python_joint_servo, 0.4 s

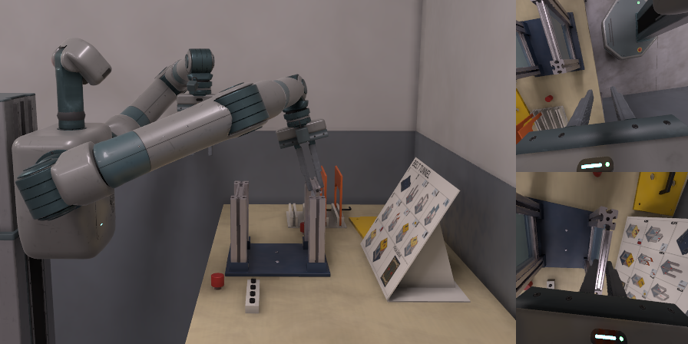R joints 112 -4 -95 71 -82 89 -16, 653 135 217, 26 -3 -97, 97 1 26, 19. L joints 143 64 -102 134 132 -100 -19, 334 311 277, 0 0 -100, -100 1 0, 42. Torso joints 553. Base. Camera 519 -1511 580, -1 98 -20, 100 1 0
right.servo_j([1.963, -0.075, -1.655, 1.238, -1.429, 1.556, -0.279])
right.gripper.move(0.019)
left.servo_j([2.503, 1.120, -1.773, 2.347, 2.302, -1.749, -0.328])
left.gripper.move(0.042)
torso.move(0.553)
base.move(0.000, 0.000, 0.000)

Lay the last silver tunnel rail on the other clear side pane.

right.servo_j([1.950, -0.060, -1.649, 1.258, -1.432, 1.533, -0.267])
right.gripper.move(0.000)
